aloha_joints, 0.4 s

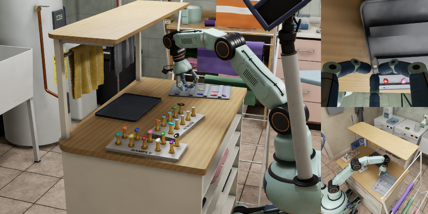R joints 30 34 56 -4 95 87, 459 -298 890, -33 -1 -95, -43 -89 16, 14, tips 0 -16 133, 13 8 133, -11 7 131. Torso joints 82. Base. Camera -60 1735 1600, 29 -89 -36, -95 -31 0
[0.526, 0.596, 0.977, -0.064, 1.653, 1.523, 0.10, 0.000, -0.016, 0.133, 0.013, 0.008, 0.133, -0.011, 0.007, 0.131, 0.082, 0.000, 0.000, 0.000]

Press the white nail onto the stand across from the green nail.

[0.413, 0.379, 1.272, -0.035, 1.588, 1.712, 0.07, 0.000, -0.013, 0.131, 0.011, 0.005, 0.131, -0.012, 0.007, 0.131, 0.082, 0.000, 0.000, 0.000]
